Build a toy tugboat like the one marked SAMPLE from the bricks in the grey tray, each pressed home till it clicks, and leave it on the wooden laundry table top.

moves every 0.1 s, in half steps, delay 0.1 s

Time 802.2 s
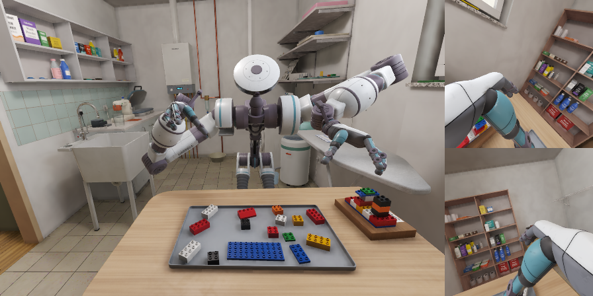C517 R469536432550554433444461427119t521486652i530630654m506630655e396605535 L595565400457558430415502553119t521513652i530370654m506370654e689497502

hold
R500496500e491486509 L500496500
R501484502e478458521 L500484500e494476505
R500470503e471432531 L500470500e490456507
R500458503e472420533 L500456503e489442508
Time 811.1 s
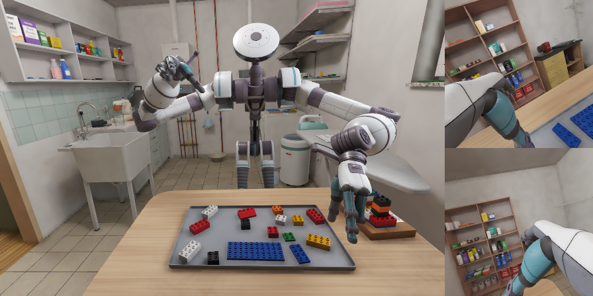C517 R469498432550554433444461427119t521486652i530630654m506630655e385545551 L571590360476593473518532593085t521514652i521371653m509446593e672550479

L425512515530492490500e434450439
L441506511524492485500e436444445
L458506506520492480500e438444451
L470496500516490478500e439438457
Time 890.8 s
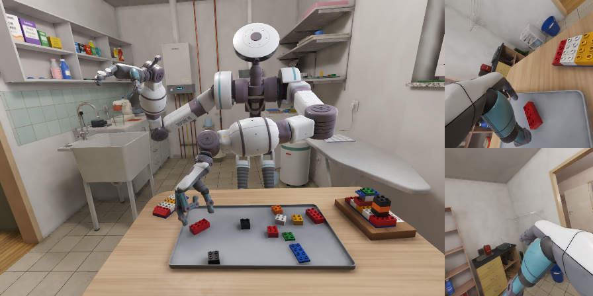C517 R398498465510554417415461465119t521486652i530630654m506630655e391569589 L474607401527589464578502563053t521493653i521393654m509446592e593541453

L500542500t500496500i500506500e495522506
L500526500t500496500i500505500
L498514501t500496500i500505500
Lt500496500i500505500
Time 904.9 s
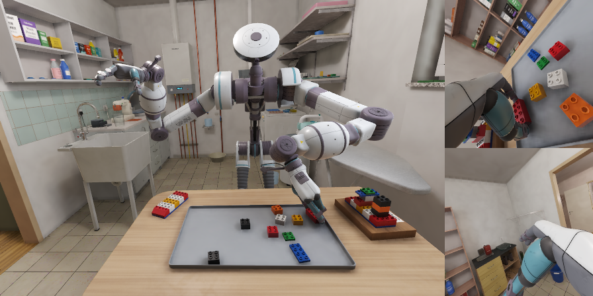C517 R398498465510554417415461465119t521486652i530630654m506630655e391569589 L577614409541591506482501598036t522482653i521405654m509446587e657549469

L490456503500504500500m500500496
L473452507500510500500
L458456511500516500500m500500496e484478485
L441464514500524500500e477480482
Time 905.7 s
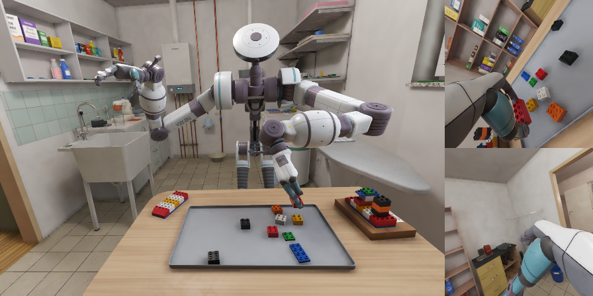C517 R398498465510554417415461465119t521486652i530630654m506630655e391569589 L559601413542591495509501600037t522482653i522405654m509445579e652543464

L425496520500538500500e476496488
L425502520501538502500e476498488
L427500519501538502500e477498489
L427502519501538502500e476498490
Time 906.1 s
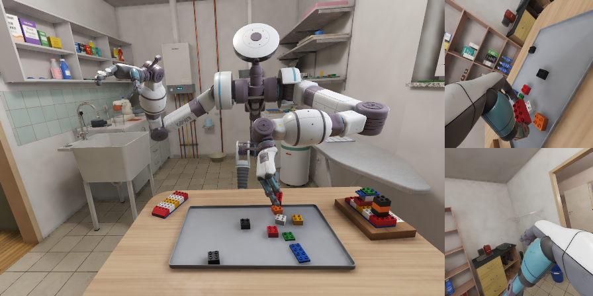C517 R398498465510554417415461465119t521486652i530630654m506630655e391569589 L543600416539591484536501593037t522482653i522405654m509444579e646542461

L427502519500538503500e474498492
L427502519500538503500e476498490
L427504519501538502500e473498490
L427502516500538500500e473498490
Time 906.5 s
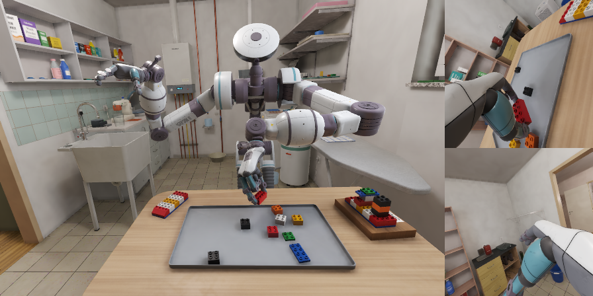C517 R398498465510554417415461465119t521486652i530630654m506630655e391569589 L527600420533591474560501580037t522482653i522405654m509444579e641541459

L427502516500538500500e473496490
L429504517501538502500e474496492
L429502517501538502500e471496491
L427500516500538503500e471494491
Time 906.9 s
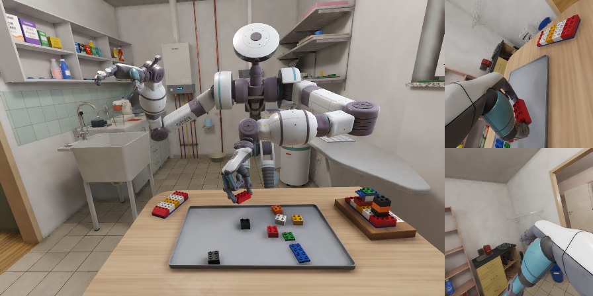C517 R398498465510554417415461465119t521486652i530630654m506630655e391569589 L511601423525591466580501560037t522482653i522405654m509444579e634541457

L429504517501538502500e469494491
L427502516501538502500e467492489
L427504516501538502500e463492490
L427504516501538502500e463490490
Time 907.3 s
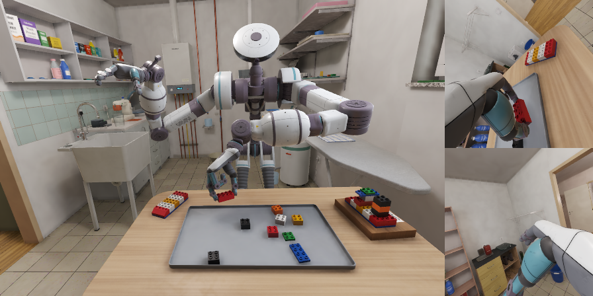C517 R398498465510554417415461465119t521486652i530630654m506630655e391569589 L495601426515591461593501536037t522482653i522405654m509444579e627539455

L429500515501538502500e461486491
L429502515501538502500e459486491
L427500516500538503500e454482491
L429502515501538502500
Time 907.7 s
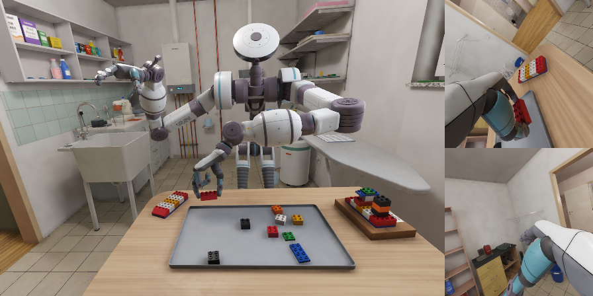C517 R398498465510554417415461465119t521486652i530630654m506630655e391569589 L480602429503591458600501509037t522482653i522405654m509444579e618536452

L428502513501538502500
L428502513501538502500
L427504516500538500500
L426502514500536500500
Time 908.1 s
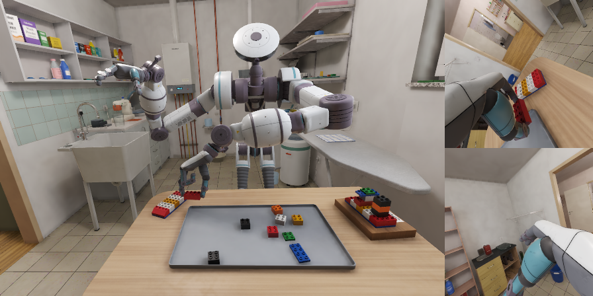C517 R398498465510554417415461465119t521486652i530630654m506630655e391569590 L464602433491591459598501482037t522482653i522405654m509444579e606532451

L425502515501534502500e430484499
L426504514501528502500e430494502
L429504515500522500500e433506507
L439506512500512500500e441512508
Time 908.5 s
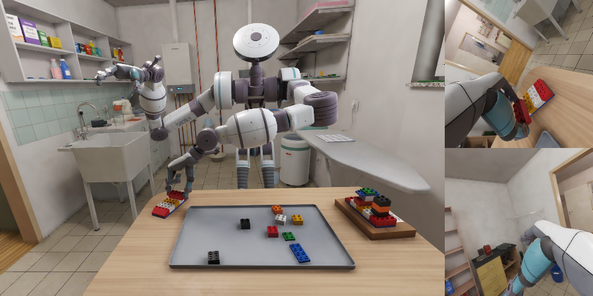C517 R398498465510554417415461465119t521486652i530630654m506630655e391569589 L448603436482591463592501460037t522482653i522405654m509444579e591528451

L453506510498506501500
L475510506
L490510503
hold
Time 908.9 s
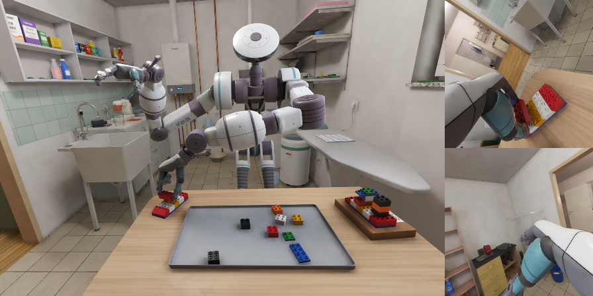C517 R398498465510554417415461465119t521486652i530630654m506630655e391569589 L439605438481591463590501456037t522482653i522405654m509444579e581531452

L500506500
hold
hold
hold
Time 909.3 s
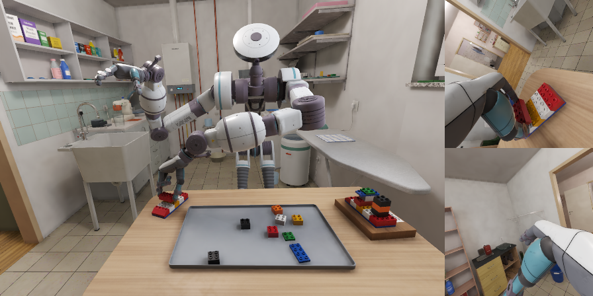C517 R398498465510554417415461465119t521486652i530630654m506630655e391569589 L439606438480591463590501456037t522482653i522405654m509444579e581532452

hold
L500504497502498499500
L499508496
L498512497
L497514500
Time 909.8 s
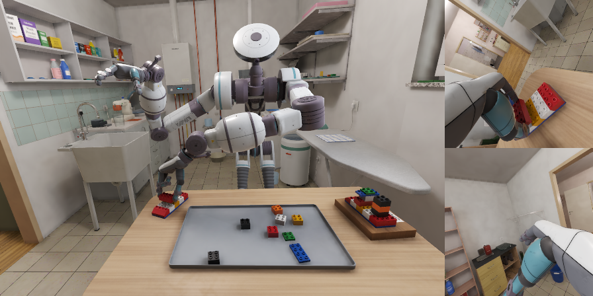C517 R398498465510554417415461465119t521486652i530630654m506630655e391569589 L439607437481591463590501457037t522482653i522405654m509444579e581532452

L498512501
L501510502
L500506500
L500504500
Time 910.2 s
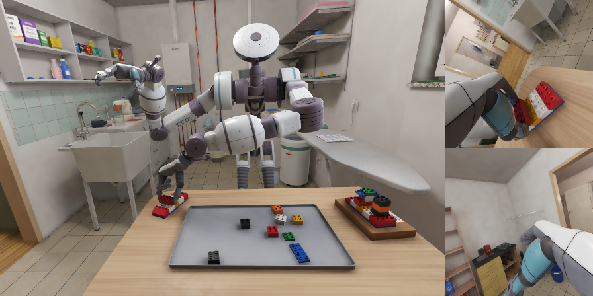C517 R398498465510554417415461465119t521486652i530630654m506630655e391569589 L439609437481591463590501457037t522482653i522405654m509444579e580534453

hold
hold
Lt504466493m500500499
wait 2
L500500500
L500494500
L500494500501500502500
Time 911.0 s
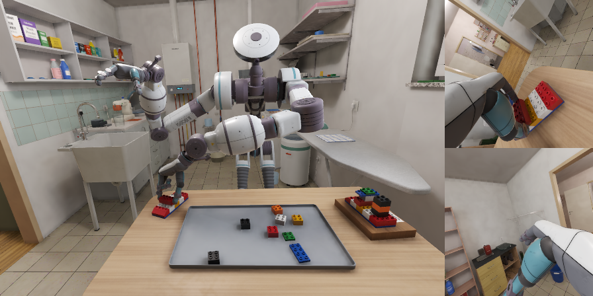C517 R398498465510554417415461465119t521486652i530630654m506630655e391569589 L439609437481591463590501457037t522482653i522405654m509444578e580534453

L502498499
L503506500
L501508502
L500512500
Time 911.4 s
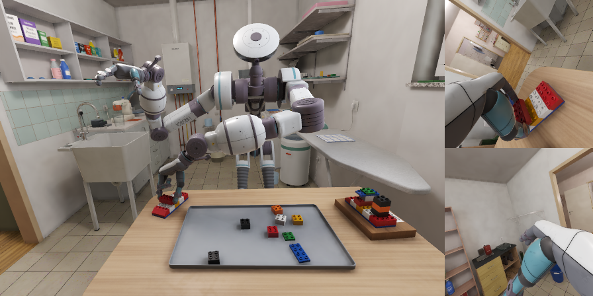C517 R398498465510554417415461465119t521486652i530630654m506630655e391569589 L439608437481591464590502457037t523482653i522405654m509444578e581534453

L500514500e498500501
L500518500
L499524498500500500500
L499530498
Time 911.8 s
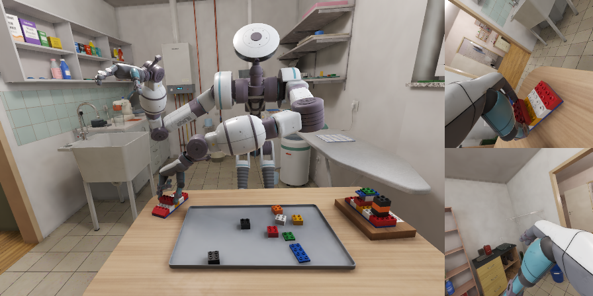C517 R398497466510554416415461465119t521486652i530630654m506630655e391569589 L439609437480591463590502457037t522482653i521405654m509444578e581534453

L500532497t503466493
L500530497
L500532497
hold
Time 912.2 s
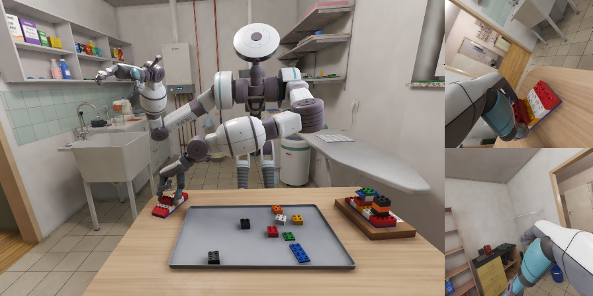C517 R398497466510554417415461465119t521486652i530630654m506630655e391569589 L439610438480591463590502457037t520482653i521405654m509444578e581535453

hold
L499524496
L499516496
L500510497
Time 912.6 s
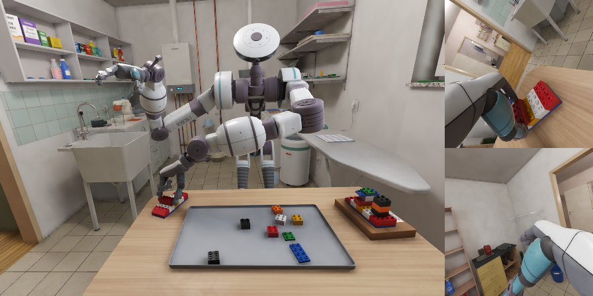C517 R398497466510554417415461465119t521486652i530630654m506630655e391569589 L439610438480591463591503458037t520482653i521405654m509444578e581535453

L500506497
L500506497
hold
hold
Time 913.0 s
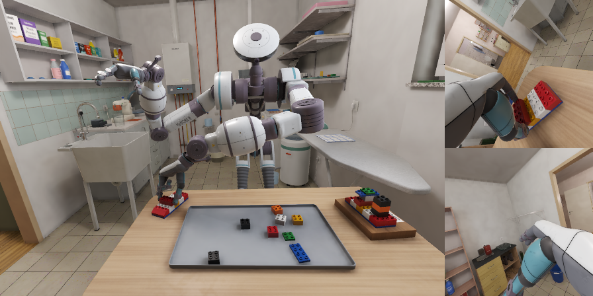C517 R398497466510554417415461465119t521486652i530630654m506630655e391569589 L439610437480591463590502457037t521482653i521405654m509444578e581535453

hold
L500504500t502474496i503526495
L500502500t501491499i501509499
L500500500t500501500i501500500
L500498500i500499500
L500494500
L500486500t500500499i500499500
L500470500t500502500i500498500
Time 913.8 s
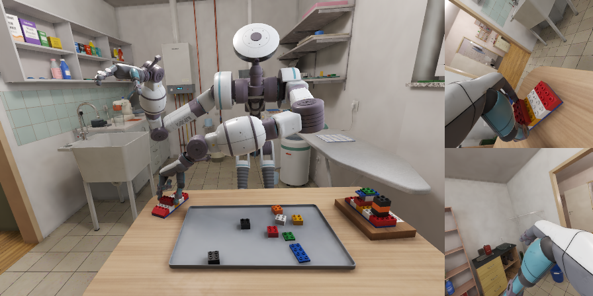C517 R398498465510554417415461465119t521486652i530630654m506630655e391569589 L439610437480591463590502457041t521484653i521403655m509444578e581535453

L503460498t500506500i500494500m500501504e505470494
L515456494500498500500i500493500m500502508
L531462485500496500500t501502500i500496500m500501510
L552470477500492500500m500500508
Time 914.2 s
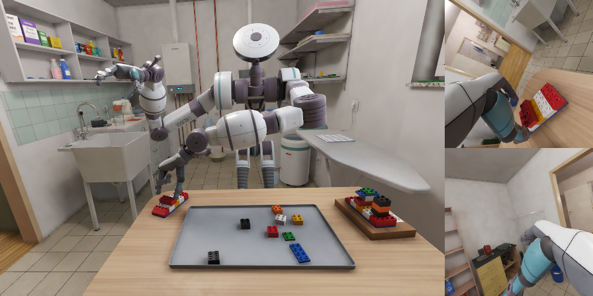C517 R398498465510554417415461465119t521486652i530630654m506630655e391569589 L440602437480591463590502457047t521489653i521397655m509446582e583529452

L570478467500488500500m500500506
L585486460500484500500e581482493
L593494457501482502500m500500502e586484496
L596500455501482502500e589490500
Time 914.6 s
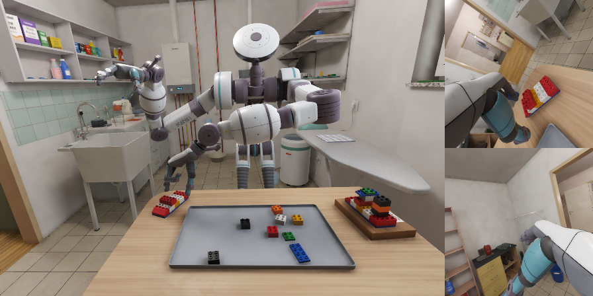C517 R398498465510554417415461465119t521486652i530630654m506630655e391569589 L454597430483591461594502465048t522489653i521396655m509446592e596526450

L597504454500482500500e587496504
L599506455500482500500m500500501e586500506
L596504455500482500500e584498510
L596508455500482500500e581502513
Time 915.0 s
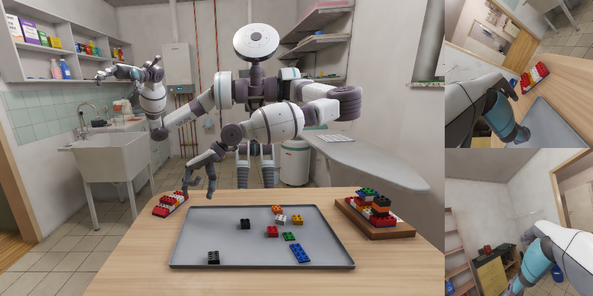C517 R398497465510554416415461465119t521486652i530630654m506630655e391569589 L475597421487590459597503478048t522489653i521396655m509446592e615524450

L596506455498482501500e578500515
L596506455500482500500
L590504457499484498500
L581506461499486498500
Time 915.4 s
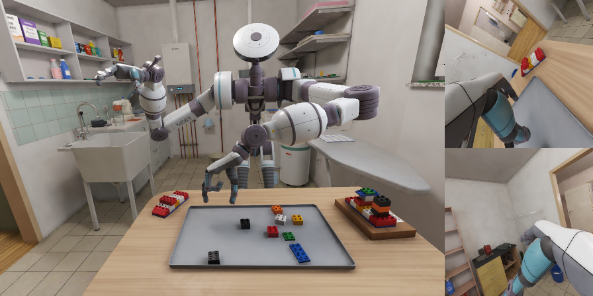C517 R398498465510554417415461465119t521486652i530630654m506630655e391569589 L495598412492590458599504490048t522489653i521396655m509446593e632525454

L570508467500488500500
L556508474500492500500
L543508481500496500500e530496510
L528508487
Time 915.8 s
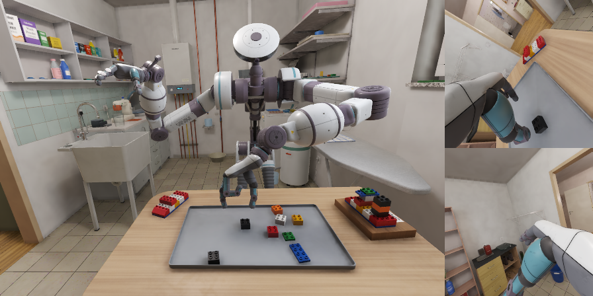C517 R398498465510554417415461465119t521486652i530630654m506630655e391569589 L510600405496590457600504499048t522489653i521396655m509446593e644526457

L516506491
L505504496
hold
hold
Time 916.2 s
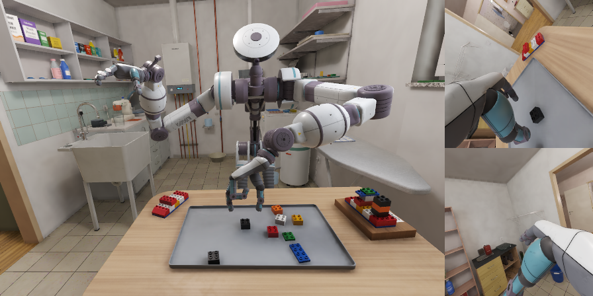C517 R398498465510554417415461465119t521486652i530630654m506630655e391569589 L515601403496590457600504499048t522489653i521396655m509446593e646525458

Lt500498500i500502500
L500502500t500494500i500505500
L500504500i500505500
L500506500t500495500i500505500
L500510500t500496500i500505500
